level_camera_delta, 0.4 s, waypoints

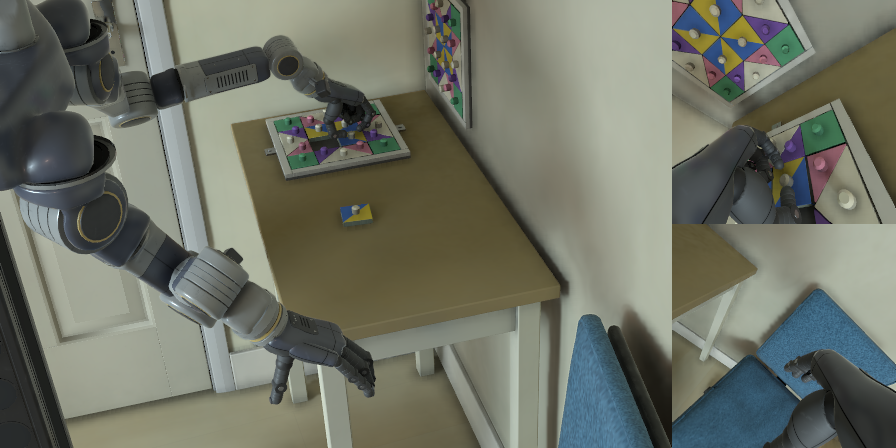R -103 909 1029, 0 100 0, 98 0 21, 96, tips 15 -12 123, 21 106 124, 4 106 125, -13 107 122, -28 104 102. L -56 980 1867, 4 100 2, -88 5 -47, 11, tips 18 -28 107, 18 -66 108, 6 -43 74, -9 -41 65, -22 -39 59. Base. Camera 1001, -5 54 84, 100 9 0

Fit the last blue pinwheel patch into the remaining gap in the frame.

R500500500 L500470450500501500501t500500500i500500500m500500500r500500501l500500501 B500500500
